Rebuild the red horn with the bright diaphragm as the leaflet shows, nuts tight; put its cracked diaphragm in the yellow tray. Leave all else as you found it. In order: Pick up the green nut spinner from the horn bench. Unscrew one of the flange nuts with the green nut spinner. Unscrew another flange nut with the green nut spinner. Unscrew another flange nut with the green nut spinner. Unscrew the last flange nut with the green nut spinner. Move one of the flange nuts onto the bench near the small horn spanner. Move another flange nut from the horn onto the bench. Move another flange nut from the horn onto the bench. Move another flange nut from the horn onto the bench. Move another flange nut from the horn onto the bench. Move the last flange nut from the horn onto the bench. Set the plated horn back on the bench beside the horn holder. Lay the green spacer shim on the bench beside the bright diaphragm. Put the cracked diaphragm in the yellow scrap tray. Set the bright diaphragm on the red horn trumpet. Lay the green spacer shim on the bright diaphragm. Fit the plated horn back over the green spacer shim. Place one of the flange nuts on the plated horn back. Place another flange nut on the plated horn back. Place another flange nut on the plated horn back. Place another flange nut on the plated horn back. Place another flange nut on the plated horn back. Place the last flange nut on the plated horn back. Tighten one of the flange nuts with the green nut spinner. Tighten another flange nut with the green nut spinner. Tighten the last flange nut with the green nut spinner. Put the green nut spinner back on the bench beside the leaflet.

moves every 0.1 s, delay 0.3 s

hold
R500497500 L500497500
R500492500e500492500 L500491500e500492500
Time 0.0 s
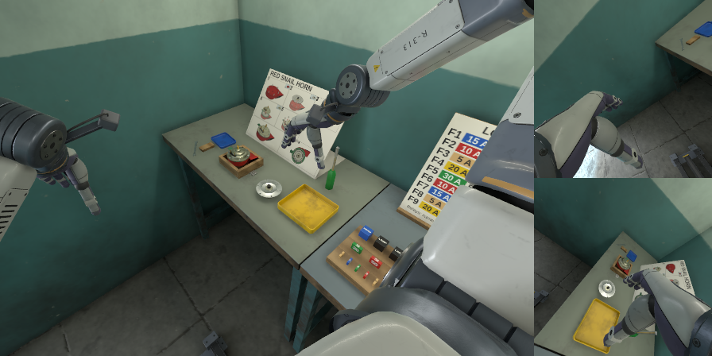C542 R522589377500600500433500575096t515488623i521606624m504606625r487607622l472604602e575485312 L408588340500600500567500426096t515512623i521394624m504394625r487393622l472396602e400580253 E459542

R500486500e500485501 L500486500e500485500
R500486500e500484502 L500486500e500485499
R500492500e500491501 L500493499
R500498500 L500498500
hold
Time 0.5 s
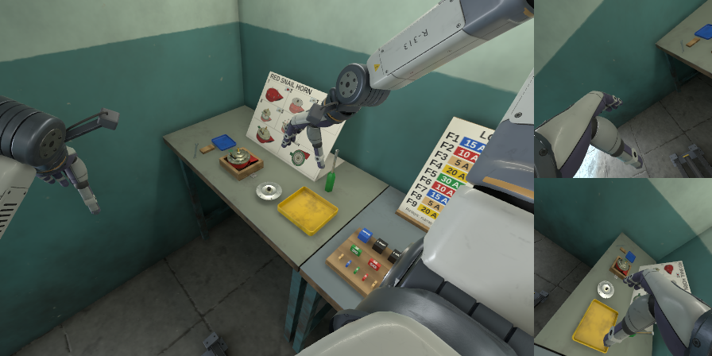C542 R522589377500600500433500575096t515488623i521606624m504606625r487607622l472604602e575486311 L408587340500600500567500425096t515512623i521394624m504394625r487393622l472396602e400581254 E459542

hold
hold
hold
B500500499
B502500495
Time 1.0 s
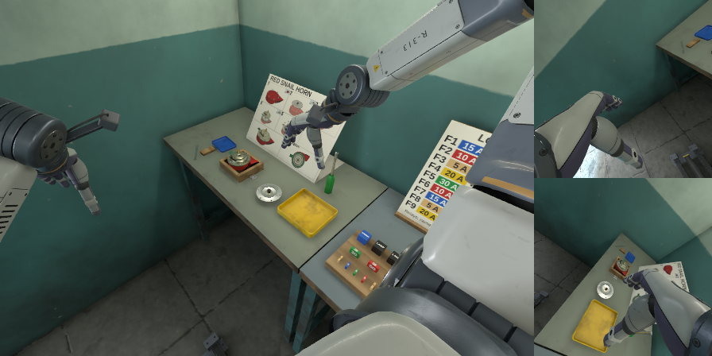C542 R522589377500600500433500575096t515488623i521606624m504606625r487607622l472604602e575486312 L408588340500600500567500426096t515512623i521394624m504394625r487393622l472396602e400580253 E459542

B505500487
B508500479
B511500471
B514501464
B517501457
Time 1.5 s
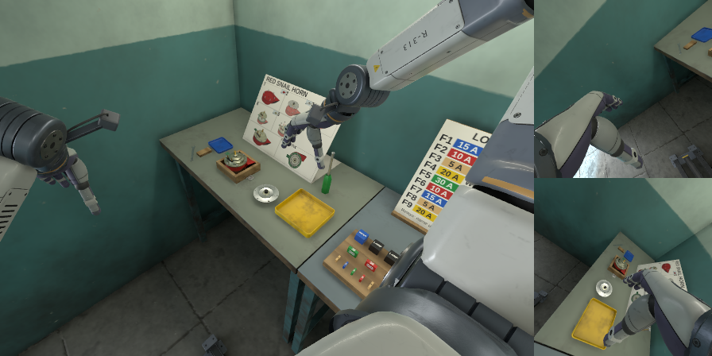C541 R522589377500600500433500575096t515488623i521606624m504606625r487607622l472604602e574486312 L408588340500600500567500426096t515512623i521394624m504394625r487393622l472396602e400580253 E459542

B520501451
B523503444
B525505439
B528506433
B531507429
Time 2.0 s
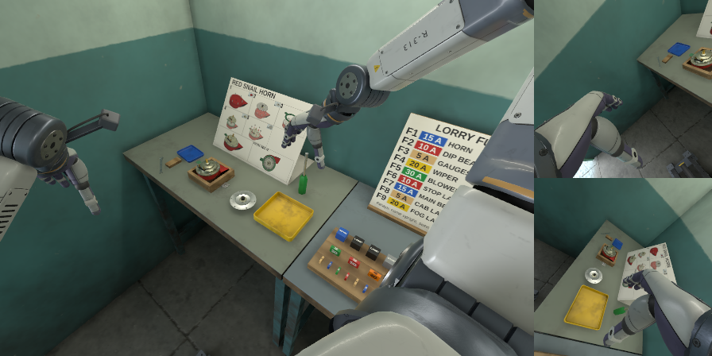C541 R522589377500600500433500575096t515488623i521606624m504606625r487607622l472604602e574486313 L408588340500600500567500426096t515512623i521394624m504394625r487393622l472396602e400580251 E459542

B533509425
B534513420
B534516419
B536518416
B536520414
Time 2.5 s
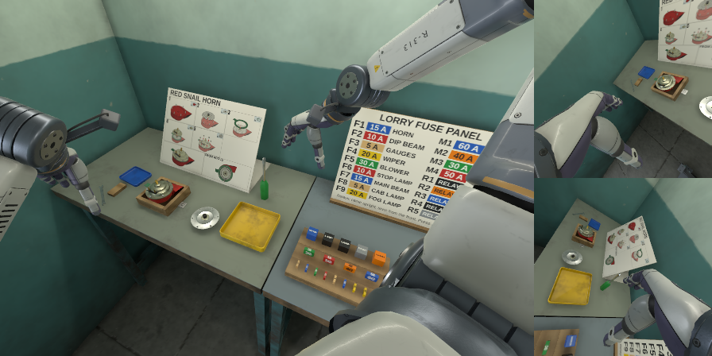C542 R522589377500600500433500575096t515488623i521606624m504606625r487607622l472604602e574486313 L408588340500600500567500425096t515512623i521394624m504394625r487393622l472396602e400580250 E459542

B535523413
B533525414
B531527414
B528528416
B525528418
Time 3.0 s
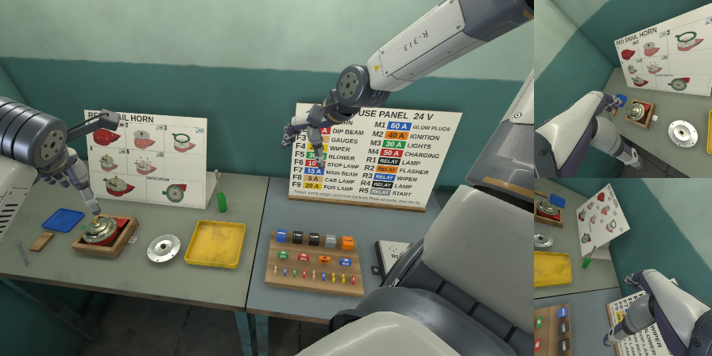C542 R522589377500600500433500575096t515488623i521606624m504606625r487607622l472604602e574486313 L408588340500600500567499426096t515512623i521394624m504394625r487393622l472396602e401580250 E459542

B522528421
B520528424
B517527429
B513526432
B511524438
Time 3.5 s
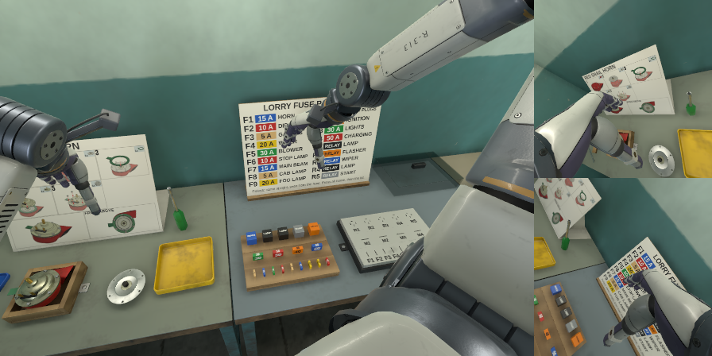C542 R522589377500600500433500575096t515488623i521606624m504606625r487607622l472604602e574486314 L408588340500600500567499425096t515512623i521394624m504394625r487393622l472396602e401580251 E459542

B509521444
B507519451
B505516457
B504513464
B502510471
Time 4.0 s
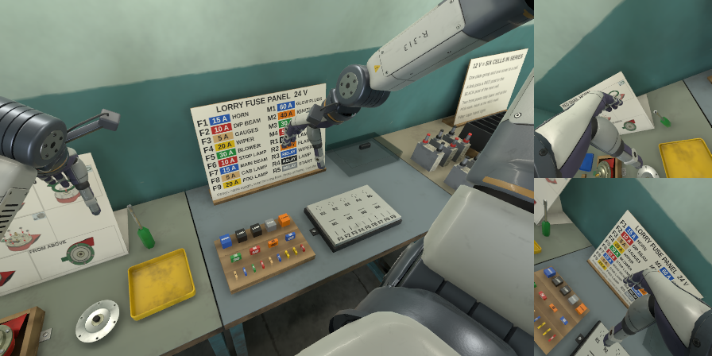C541 R522589377500600500433500575096t515488623i521606624m504606625r487607622l472604602e574486314 L408588340500600500567500426096t515512623i521394624m504394625r487393622l472396602e400580252 E459542

B501508478
B501505486
hold
hold
hold
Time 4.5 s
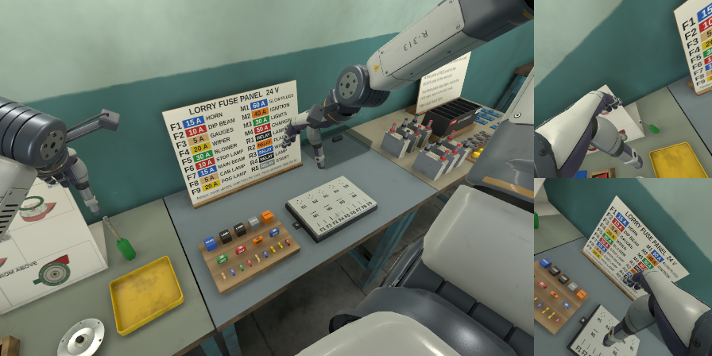C541 R522589377500600500433500575096t515488623i521606624m504606625r487607622l472604602e574486312 L408588340500600500567500426096t515512623i521394624m504394625r487393622l472396602e400580253 E459542

hold
hold
hold
Ri501500500r500494501l500499500
Ri502500500m501500500r500467498l502482507
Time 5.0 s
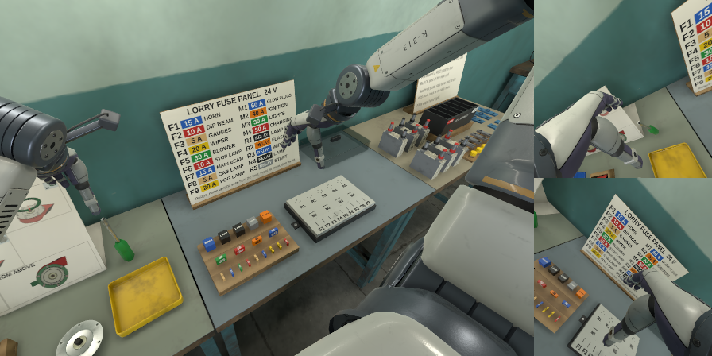C542 R522589377500600500433500575096t515488623i521606624m504606625r487607622l472604602e575486312 L408588340500600500567500426096t515512623i521394624m504394625r487393622l472396602e400580253 E459542

Rm502500500r502439474l505451500
Ri502500500m502500500r502445453l507438474
Rr504471452l505457454
Rr502493474l503486462
Rr500499492l501500481
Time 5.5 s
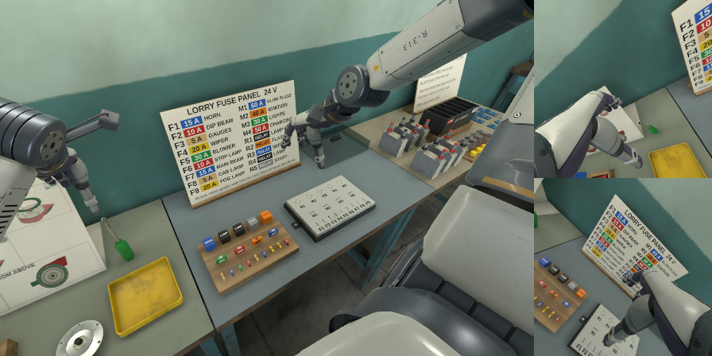C542 R522589377500600500433500575096t515488623i523605624m505606625r486555608l474567608e575486312 L408588340500600500567500426096t515512623i521394624m504394625r487393622l472396602e400580253 E459542

Rr500500495l501501493
Rr500501495
Rr500500498 Li498500500m500512501r500507501l500501500
Rr500500499 Li496500500m500543488r500533498l502518507
Li495500500m501558464r502561474l505549500
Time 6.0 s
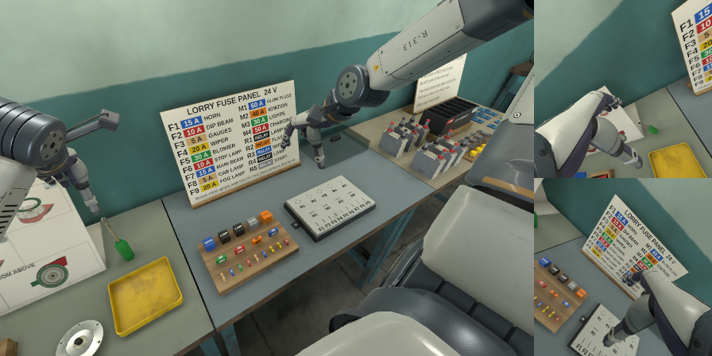C542 R522589377500600500433500575096t515488623i524605624m506606625r490540568l479539561e575485312 L408588340500600500567500426096t515512623i521394624m504394625r487393622l472396602e400580253 E459542

Lm502543455r502554453l507562474
Li498500500m502519466r504530452l505543454
Ll503514462
Lm500502493r500501491l501500481
Lm500500495r500499495l501499493
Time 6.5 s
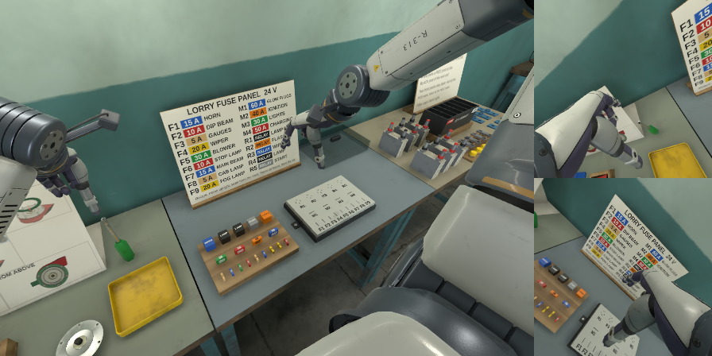C542 R522589377500600500433500575096t515488623i524605624m506606625r490540567l479539560e575485312 L408588340500600500567500426072t515512623i516396624m505454586r490458586l477457591e400580253 E459542

Rt500510501i500486501m500489500 L498500498500501500500t500490501i500510501m500500497
Rt500512501i500485501m500488500 L495499493500503500500t500488501i500511501e488495491
Rt500514501i500487500m500488500 L490497485500506500500t500486501i500513501e477490481
Rt500512500i500489500m500488500 L483495476500509500500t500488500i500513500e469488470
Rt500512500i500488500m500488500 L477494466500513500500t500487500i500513500e468494462
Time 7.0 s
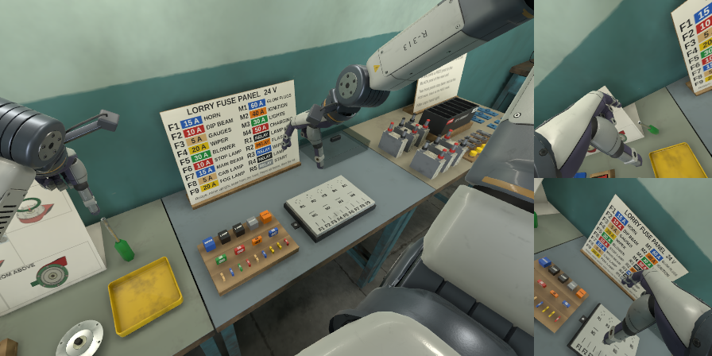C542 R522589377500600500433500575090t515493624i524597626m506600625r490540567l479539560e575485312 L408588339500600500566500425063t515507624i515401625m506456574r490460567l479461560e399580253 E459542

Rt500512500i500490500m500488500 L472492460500516500500t500487500i500512500e470500456
Rt500504500i500495500m500495500 L470491456500518499500t500496500i500504500
Rt500503500i500498500m500495500 L468491455500518499500t501484498i501516498m500500498r500500498l500500498
Rt500503500m500496500 L469492455499518500500t500498500i500503500m500500499r500500499l500501500
L469491455499518500500t499498500i499500500m500500501
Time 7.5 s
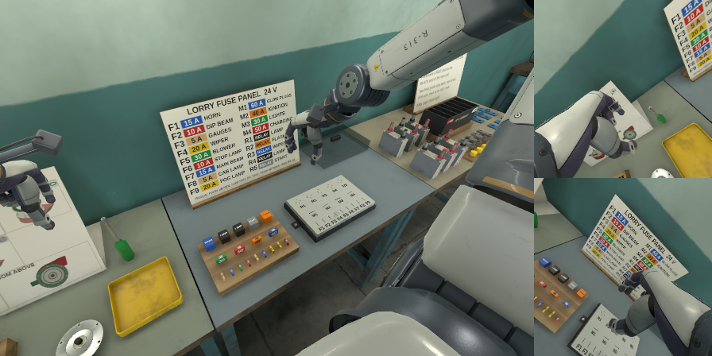C542 R522589377500600500433500575052t515512624i524579625m506582625r490540567l479539560e575486312 L397584324500600500549500413033t515487624i516420625m506456574r490460567l479461560e385577237 E459542

Rt500507499i499496499m500497499r500500499l500500499 L469491455500518500500m500500501r500500501l500500501
Rt500501500i500499500m501500500l500499500 L469491455500518500500t500501500
Rm500501500 L469492455500518500500
Ri500502500 L468492455499518500500
Ri500501500 L468491455499518500500
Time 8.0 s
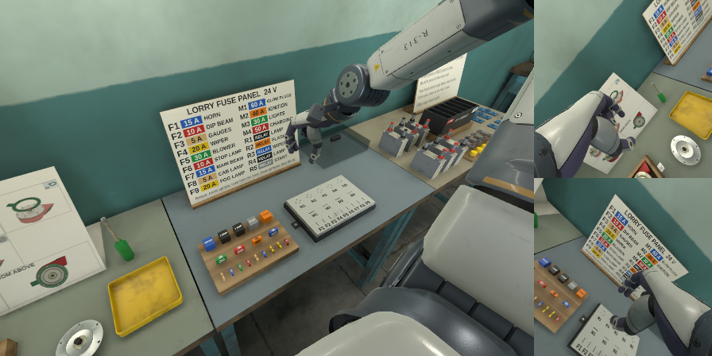C542 R522589377500600500433500575043t515518624i523576625m506576625r490540566l479539559e575485312 L381580300500600500518500402027t515482624i515424625m506456574r490460566l479461560e376578211 E459542

Rl500501500 L469491456499518500500
L470492457500518500500
L474493462500516500500
L479494470500512500500
L485496479499509500500
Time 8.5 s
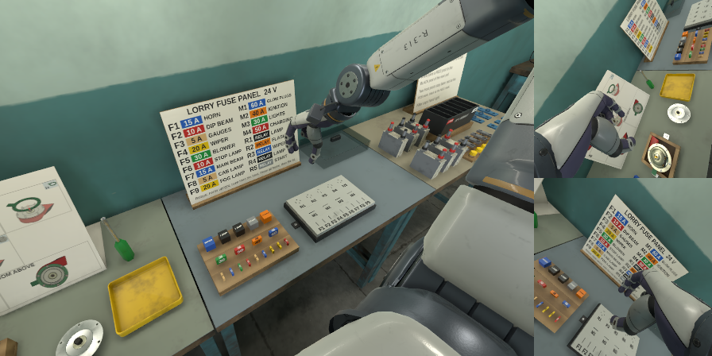C542 R522589377500600500433500575046t515516624i524577625m506578625r490540566l479539560e575485312 L365575277500600500486500401027t515483624i515424625m506456574r490460566l479461560e373575191 E459542

L491498488499505500500
L496499495
L499500499
hold
hold
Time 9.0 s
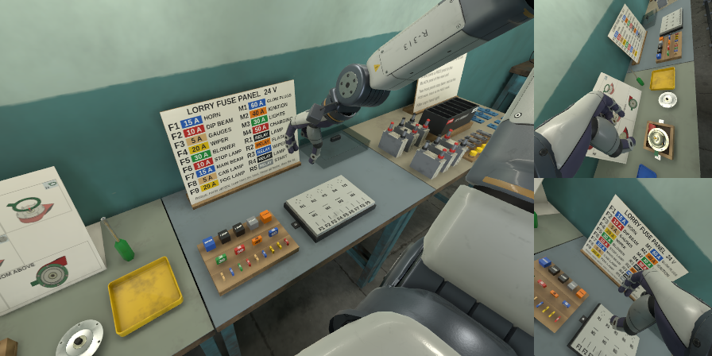C542 R522589377500600500433500575046t515516624i524577625m506578625r490540566l479539560e575485312 L357573265500600500469500405027t515483624i515424625m506456574r490460566l479461560e374572183 E459542

hold
R499501501500500501500
R498502501500500502500
R497503502501500503500
R497504503501501505500
R495505504501501506500
R493507505501501508500
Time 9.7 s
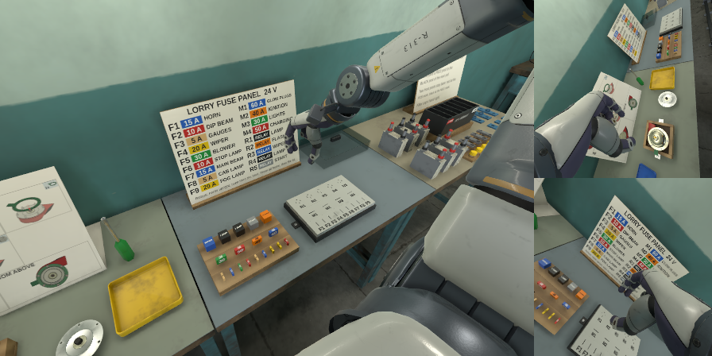C542 R521590377498600500433499575046t515516624i524577625m506578625r490540566l479539560e576486312 L357573265500600500469500405027t515483624i515424625m506456574r490460566l479461560e374572183 E459542

R492508506501501509500
R491509507502502510500
R489509507502503512500
R487510507502503513500
R485511507502503514500
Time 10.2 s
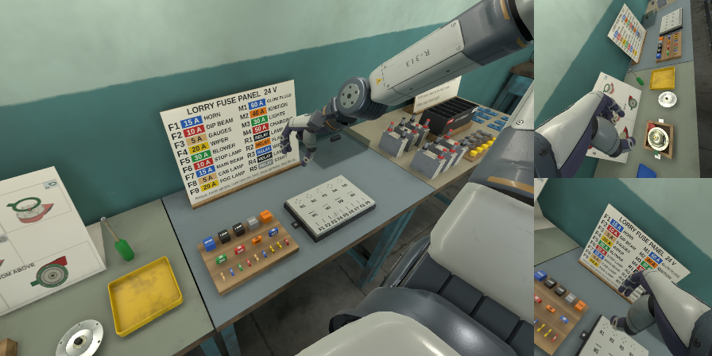C542 R517593380485599502436489576046t515516624i524577625m506578625r490540566l479539560e582493316 L357573265500600500469500405027t515483624i515424625m506456574r490460566l479461560e374572183 E459542

R484512508502504515500
R482512508502505516500
R481512507502506516500
R479513505501506516500
R477513504501506517500
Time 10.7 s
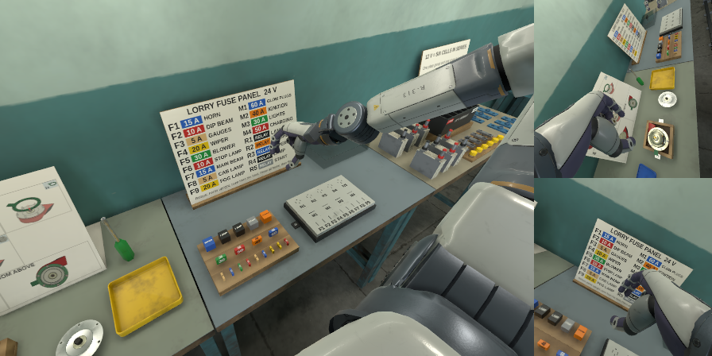C542 R509598384462592507445471579046t515516624i524577625m506578625r490540566l479539560e593510322 L357573265500600500469500405027t515483624i515424625m506456574r490460566l479461560e373572183 E459542

R474512504501507517500
R473512503500508517500
R472512502499509517500
R470512500499509518500
R469512498498509517500e491563504
